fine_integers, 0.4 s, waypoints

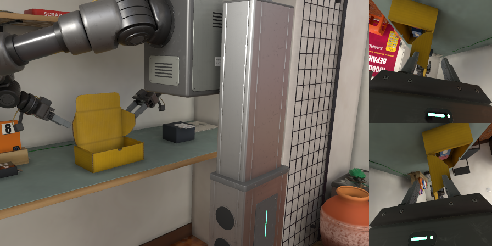R 523 -50 162, -1 82 -58, -100 -1 1, 58. L 522 244 163, -1 -82 -57, 100 0 -1, 57. Base. Camera -597 725 415, 70 -68 -21, -69 -72 2
52332,-4974,16195,-16507,16465,8643,5758,52249,24356,16278,16364,16517,-8703,5749,0,0,0

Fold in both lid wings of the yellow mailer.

51571,-1061,16298,-16501,16467,8633,5758,51355,20015,16305,16349,16523,-8691,5749,3,0,0
